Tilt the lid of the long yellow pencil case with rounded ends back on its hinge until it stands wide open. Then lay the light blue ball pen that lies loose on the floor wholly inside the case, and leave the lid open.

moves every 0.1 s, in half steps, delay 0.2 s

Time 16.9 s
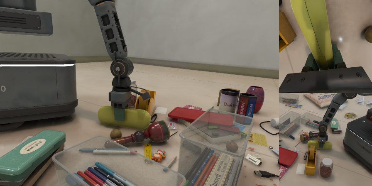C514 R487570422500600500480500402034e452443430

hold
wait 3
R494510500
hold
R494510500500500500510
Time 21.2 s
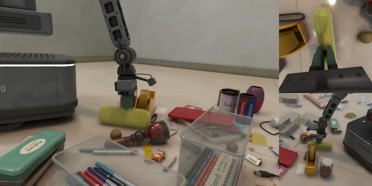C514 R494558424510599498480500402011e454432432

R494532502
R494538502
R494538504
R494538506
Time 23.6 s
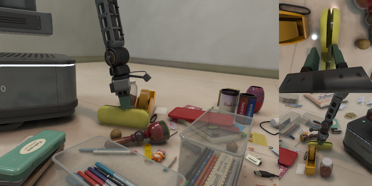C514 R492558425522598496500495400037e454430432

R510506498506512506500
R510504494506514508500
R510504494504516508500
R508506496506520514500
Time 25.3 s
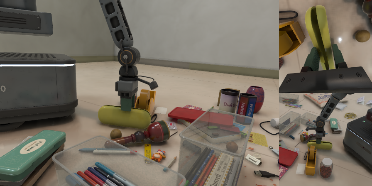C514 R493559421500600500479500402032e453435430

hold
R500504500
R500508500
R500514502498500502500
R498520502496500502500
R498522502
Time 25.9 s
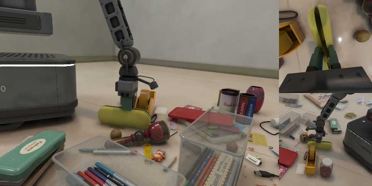C514 R493559421500600500479500402020e453435430

hold
hold
R498524502500500500540
R498526502502500500540
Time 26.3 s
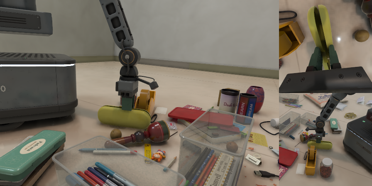C514 R493559421499600498479497402020e454435431

R498528502502498498540
R498530502502498498540
R498532502502500500540
R498532502502500500540
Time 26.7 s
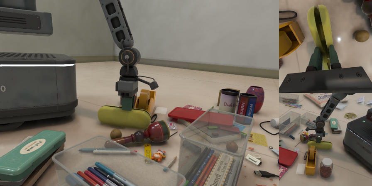C514 R493559421500600498480498402023e453435431

R498528502502500498527
hold
hold
R496500502502500500504
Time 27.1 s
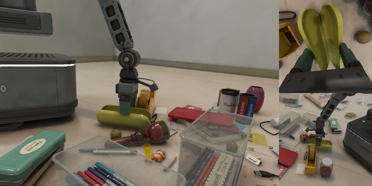C514 R494561421500600499479499402072e453437430

R496486502
R500476500
R500480498
R500490498
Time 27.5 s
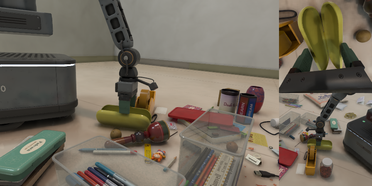C514 R493560421500600499479499402076e453436430

R498498498
hold
hold
R500500500502500500460
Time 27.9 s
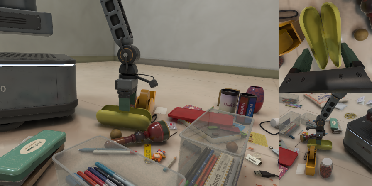C514 R493557421500600499479499402076e453433430

R500500500502500500460
R500500500500500500460
hold
hold
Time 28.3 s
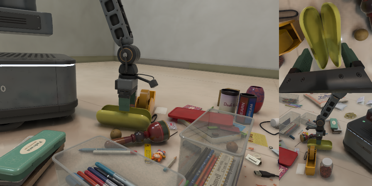C514 R493557420500600500479500402076e453433430

hold
R500500500500500500460
R500500500500500500460
R500500500500500500460
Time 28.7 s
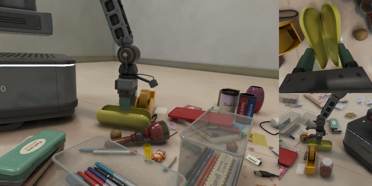C514 R493557421500600500479500402059e453433430

R500500500500500500461
hold
hold
hold
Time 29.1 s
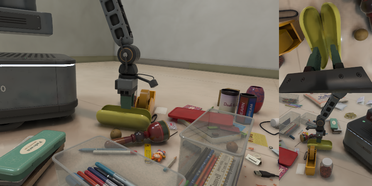C514 R493557421500600500479500402028e453433430

hold
R498502500
R488510504
R476518505
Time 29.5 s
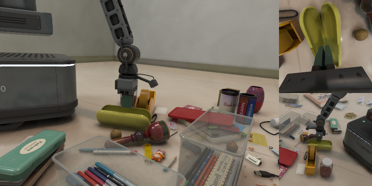C514 R493557420500600500479500402003e453433430

R482528503
R492534502
R498534500
R500530500
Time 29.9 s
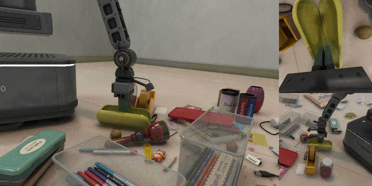C514 R490561421500600500479500402003e453434430

R502518500
hold
hold
hold
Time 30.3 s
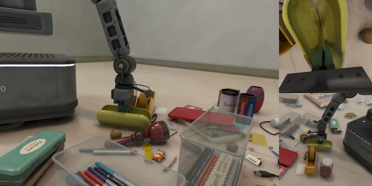C514 R490566421500600500479500402003e453441430

R500500500500500500540
R500500500500500500540
R500500500500500500540
R498500500500500500540
R498500500500500500540
R500500500500500500540
R502500500500500500540
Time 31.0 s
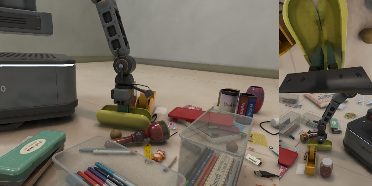C514 R489567421500600500479500402016e453441430

R500500500500500500540
R500500500500500500540
R500500500500500500540
R500500500500500500532
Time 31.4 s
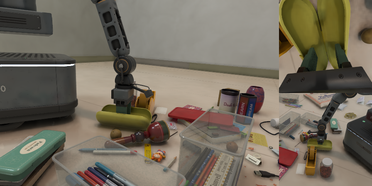C514 R489567421500600500479500402052e453441430

hold
hold
hold
hold
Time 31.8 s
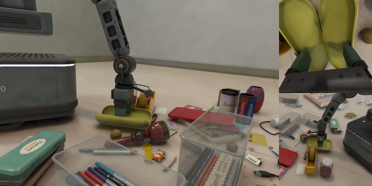C514 R490567421500600500479500402084e453441430

hold
R500504500
R500510500
R500514500
R500516500
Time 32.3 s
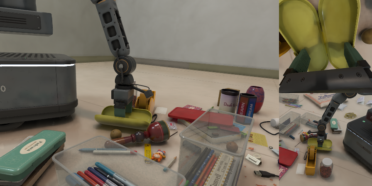C514 R490567421500600500479500402089e453441430

R500514500
R500514500
R502510500
R500508500
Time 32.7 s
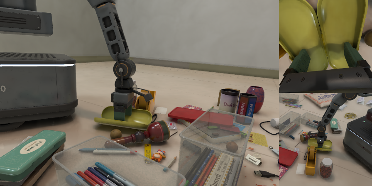C514 R489570421500600500479500402089e452445430

R498506500
hold
hold
R498490500500500500460
R498474500500500500460
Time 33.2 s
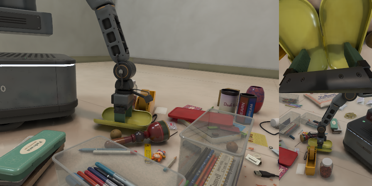C514 R490571421500600500479500402089e452446430

R502450500500500500460
R500432496500498500500
R489430478500496500460
R475446453500492502500
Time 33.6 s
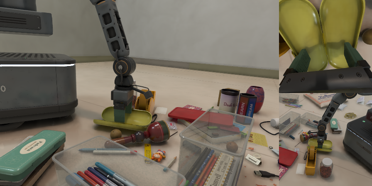C514 R489566421500600500479500402085e453440430

R464466429500488502500
R458486415500486500500
R455494409500486500500
R453496409498486500500
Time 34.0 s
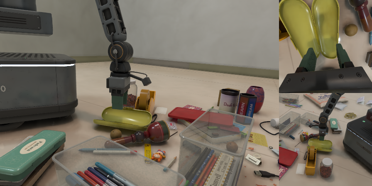C514 R486554414500600500484500401053e451427423

R453496409498486500500
R455496411500486502500
R458496415500486502500
R462496425500488500500
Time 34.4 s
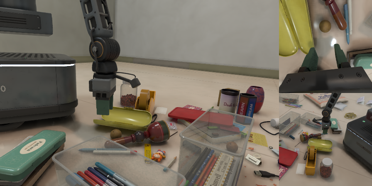C514 R475553392501600500496500400045e445426409

R470496443500492500500
R481498463498494500500
R492500484
R498500496
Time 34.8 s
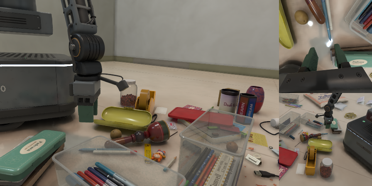C514 R468552377500600501504501400045e438426399

hold
hold
R500514500500500500475
R500530500
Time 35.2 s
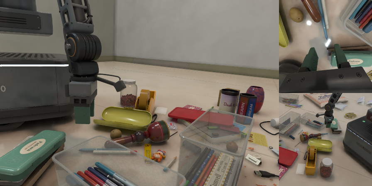C514 R466552374500600500506500400045e437426398

R500554498
R500568496
R500570498
R500560500
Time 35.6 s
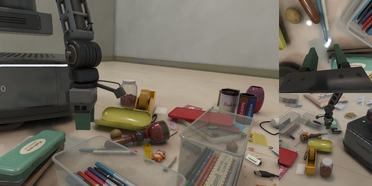C514 R466558374500600500506500400040e437433398

R500548500
R500538500
R500530500
R500526500
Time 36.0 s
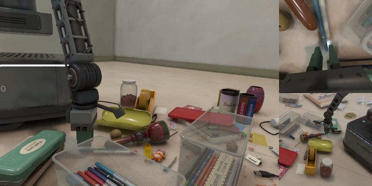C514 R466572373500600500506500400020e435447399

R500516500
hold
hold
hold
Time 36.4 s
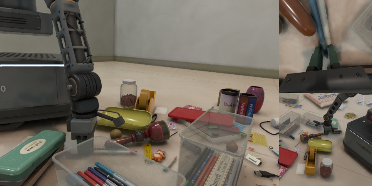C514 R466577373500600500506500400020e434453400

R500498500500500500492
hold
R500500500
R500500500500500500494
R500500500
R500500500500500500496
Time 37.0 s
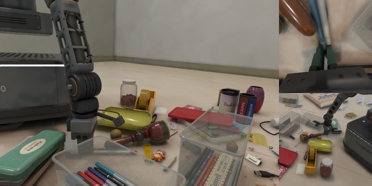C514 R466577373500600500506500400012e434453400

hold
R500500500500500500496
hold
hold
R500486500
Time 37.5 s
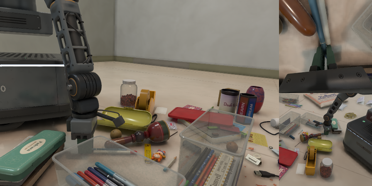C514 R466577373500600500506500400010e434453400

R500468500
R502444498
R502428504
R505428526500504500500
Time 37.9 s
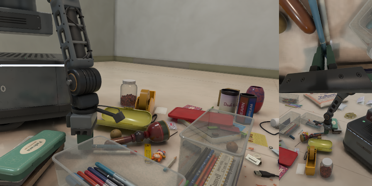C514 R466574373500600500506500400010e435449399

R510442554500510500500
R518466581502516502500
R521490597502520502500
R523500605500522500500
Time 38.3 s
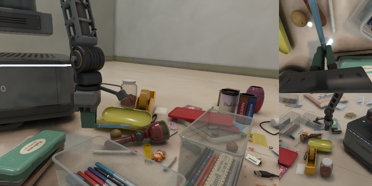C514 R468558381501600499501499400010e439432401

R523502603500522498500
R519508593502520500500
R512508556502512500500
hold
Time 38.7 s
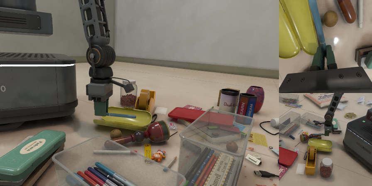C514 R472558403500600499485499401010e447428413

R500500502
hold
hold
R506508504500502500500
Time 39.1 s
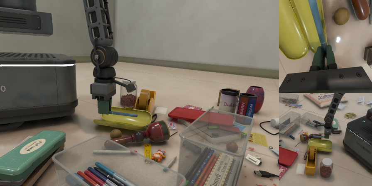C514 R473559408500600500481500402010e449429418

R512520510500504500500
R518534517500506500500
R517542519500506500500
R512546514500504500500
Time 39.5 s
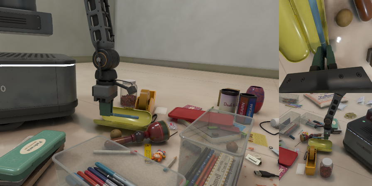C514 R475561409500600500480500402010e450431419

R506542506
R502532500
R498522496
R498518494
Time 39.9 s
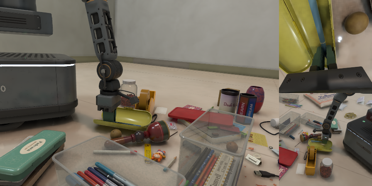C514 R477571412500600500477500403010e450441421

R498518494
R498516494
R498514494
hold
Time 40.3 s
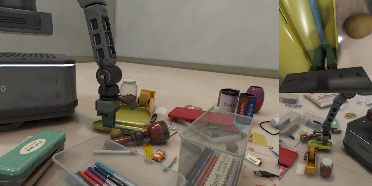C514 R477576411500600500477500403010e449446421

hold
R500506498498500500510
R500508498498500500505
hold
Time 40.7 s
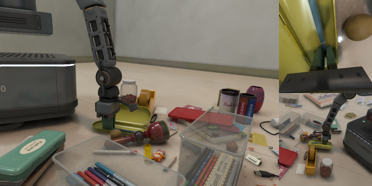C514 R477576410500600500477500403010e449447420

R500506500500498500500
R506506498500492500500
R514506496500486500500
R522506497500480500500
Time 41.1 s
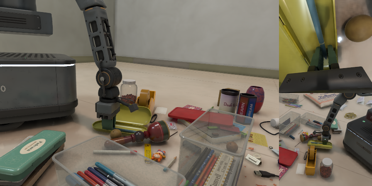C514 R477577410500600500478500402015e449448421

R526504497500478500500
R530504497500478500500
R532504495498478500500
R528504497498480500500
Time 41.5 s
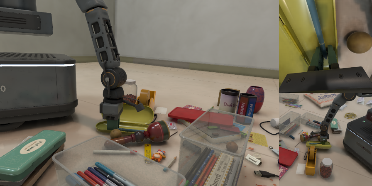C514 R482577409500600500492500400015e448450421

R522504499500484498500
R518504499
R516504498
hold
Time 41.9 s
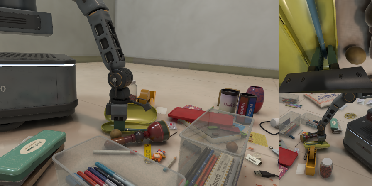C514 R487577408500600500503500400015e448453422

R504504502
hold
hold
R500496502
R500488502
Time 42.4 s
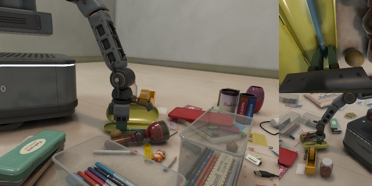C514 R489577408500600500504500400015e447455423

R500480500500500500500
R500476500
R502470500
R500464500
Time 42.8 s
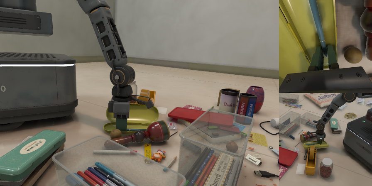C514 R489574408500600500504500400015e448452423

R500448500
R500432500
R502426500
R500430500
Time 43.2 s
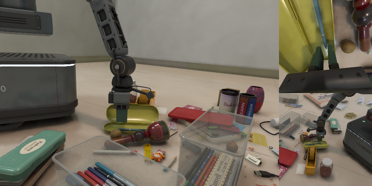C514 R489564408500600500504500400015e450442422

R500448500
R500468500
R500484500
hold
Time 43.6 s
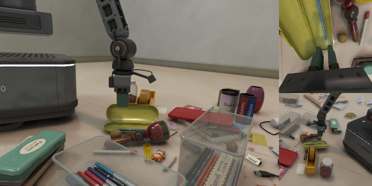C514 R489552408500600500504500400015e451427422

hold
hold
hold
hold
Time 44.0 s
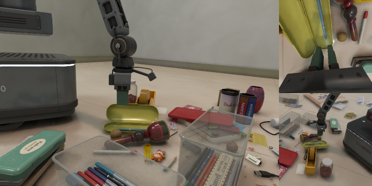C514 R489550408500600500504500400015e451426422

hold
hold
hold
hold
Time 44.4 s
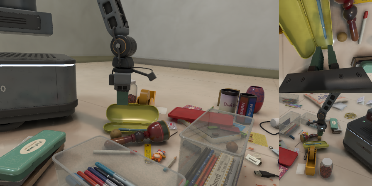C514 R489550408500600500504500400015e451426422

done
